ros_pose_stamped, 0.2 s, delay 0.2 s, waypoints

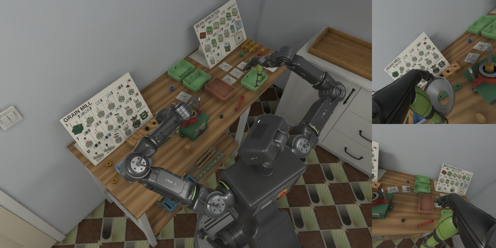R 435 -312 316, 4 25 -97, 98 -18 0, 96, tips 15 -12 123, 21 106 124, 4 106 125, -13 107 122, -28 104 102. L 472 148 223, 0 1 -100, -97 -24 0, 96, tips 14 11 123, 24 -100 125, 6 -100 126, -10 -43 56, -22 -42 51. Base. Camera -218 490 1287, 49 -31 -81, -55 -83 -1
right_pose: {position: {x: 0.4349, y: -0.3122, z: 0.3156}, orientation: {x: -0.762, y: -0.636, z: -0.096, w: 0.082}}
right_gripper: {position: 0.0960}
right_thumb: {thumb_x: 0.0150, thumb_y: -0.0120, thumb_z: 0.1231}
right_index: {index_x: 0.0211, index_y: 0.1057, index_z: 0.1242}
right_middle: {middle_x: 0.0040, middle_y: 0.1063, middle_z: 0.1253}
right_ring: {ring_x: -0.0125, ring_y: 0.1067, ring_z: 0.1216}
right_little: {little_x: -0.0281, little_y: 0.1044, little_z: 0.1022}
left_pose: {position: {x: 0.4721, y: 0.1482, z: 0.2230}, orientation: {x: -0.789, y: 0.614, z: 0.005, w: 0.002}}
left_gripper: {position: 0.0959}
left_thumb: {thumb_x: 0.0140, thumb_y: 0.0108, thumb_z: 0.1233}
left_index: {index_x: 0.0244, index_y: -0.1000, index_z: 0.1248}
left_middle: {middle_x: 0.0061, middle_y: -0.1003, middle_z: 0.1258}
left_ring: {ring_x: -0.0104, ring_y: -0.0431, ring_z: 0.0557}
left_little: {little_x: -0.0220, little_y: -0.0420, little_z: 0.0507}
base: {forward: 0.0000, left: 0.0000, turn_left: 0.000}

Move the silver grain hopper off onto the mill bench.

right_pose: {position: {x: 0.4347, y: -0.3122, z: 0.3160}, orientation: {x: -0.760, y: -0.637, z: -0.097, w: 0.080}}
left_pose: {position: {x: 0.4673, y: 0.1626, z: 0.1529}, orientation: {x: -0.789, y: 0.615, z: 0.001, w: 0.001}}
left_gripper: {position: 0.0818}
left_thumb: {thumb_x: 0.0160, thumb_y: -0.0142, thumb_z: 0.1273}
left_index: {index_x: 0.0230, index_y: -0.0836, index_z: 0.1266}
left_middle: {middle_x: 0.0061, middle_y: -0.0891, middle_z: 0.1264}
left_ring: {ring_x: -0.0106, ring_y: -0.0435, ring_z: 0.0555}
left_little: {little_x: -0.0216, little_y: -0.0419, little_z: 0.0506}
base: {forward: 0.0002, left: 0.0005, turn_left: -0.001}
